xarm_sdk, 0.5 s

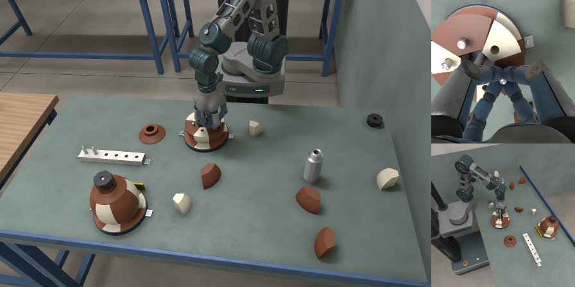R 419 -55 943, 1 2 -100, 86 50 2, 7, tips 0 -12 157, 12 0 157, 0 13 157, -14 0 156. Base. Camera 1253 166 1785, -65 -17 -74, -16 98 -9
arm.set_servo_cartesian([419.0, -55.0, 942.7, 179.1, -0.5, 120.3])
arm.set_gripper_position(35)
arm.move_thumb(0.0, -12.1, 156.6)
arm.move_index(12.0, 0.0, 156.7)
arm.move_middle(0.0, 13.5, 156.9)
arm.move_ring(-13.5, 0.0, 156.4)
base.move(0.0, 0.0, 0.0)

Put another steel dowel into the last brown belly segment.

arm.set_servo_cartesian([418.9, -54.7, 938.3, 179.1, -0.5, 120.3])
arm.set_gripper_position(72)
arm.move_thumb(0.0, -16.5, 156.8)
arm.move_index(16.7, 0.0, 156.9)
arm.move_middle(0.0, 18.1, 157.2)
arm.move_ring(-18.1, 0.0, 156.8)
